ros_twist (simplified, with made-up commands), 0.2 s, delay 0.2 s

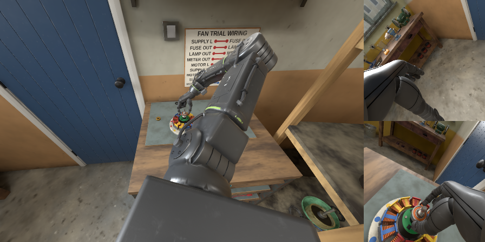R 200 -613 964, -6 25 -97, 97 24 0, 24, tips 13 15 105, 12 64 105, 5 38 52, -9 36 47, -18 35 42. L 504 262 1066, 0 0 -100, -100 0 0, 81, tips 13 10 103, 18 -89 104, 3 -90 105, -11 -90 102, -24 -88 86. Base. Head -75 43. Camera 73 -82 1406, 19 -71 -68, -97 -26 0

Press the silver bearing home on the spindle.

right_twist: {linear: {x: 0.000, y: -0.002, z: 0.003}, angular: {x: 0.00, y: 0.00, z: 0.00}}
right_gripper: {position: 0.012}
right_thumb: {thumb_x: 0.003, thumb_y: 0.011, thumb_z: 0.000}
right_index: {index_x: 0.000, index_y: -0.012, index_z: 0.000}
right_middle: {middle_x: 0.000, middle_y: 0.000, middle_z: 0.000}
right_ring: {ring_x: 0.000, ring_y: 0.000, ring_z: 0.000}
right_little: {little_x: 0.000, little_y: 0.000, little_z: 0.000}
left_twist: {linear: {x: 0.000, y: 0.000, z: 0.000}, angular: {x: 0.00, y: 0.00, z: 0.00}}
left_gripper: {position: 0.081}
left_thumb: {thumb_x: 0.000, thumb_y: 0.000, thumb_z: 0.000}
left_index: {index_x: 0.000, index_y: 0.000, index_z: 0.000}
left_middle: {middle_x: 0.000, middle_y: 0.000, middle_z: 0.000}
left_ring: {ring_x: 0.000, ring_y: 0.000, ring_z: 0.000}
left_little: {little_x: 0.000, little_y: 0.000, little_z: 0.000}
cmd_vel: {linear: {x: 0.000, y: 0.000}, angular: {z: 0.00}}
head: {pan: 0.00, tilt: 0.00}
